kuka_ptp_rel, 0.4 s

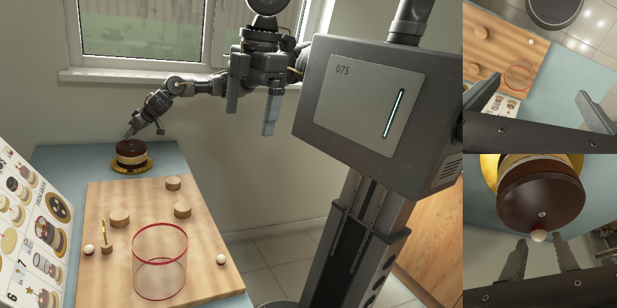R joints -14 65 15 89 -46 -43 105, 434 -751 135, 43 -47 -77, 74 67 0, 37. L joints 149 -9 -119 106 -33 46 -146, 384 -54 449, 0 0 -100, 0 100 0, 110. Torso joints 833. Base. Camera 695 352 615, -52 -74 -43, -84 52 12

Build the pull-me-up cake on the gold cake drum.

R: PTP_REL {A1 14.95, A2 1.81, A3 -8.25, A4 5.43, A5 -19.84, A6 -0.36, A7 13.78}
L: PTP_REL {A1 -0.10, A2 -0.17, A3 -0.11, A4 -0.32, A5 -0.02, A6 0.15, A7 -0.14}
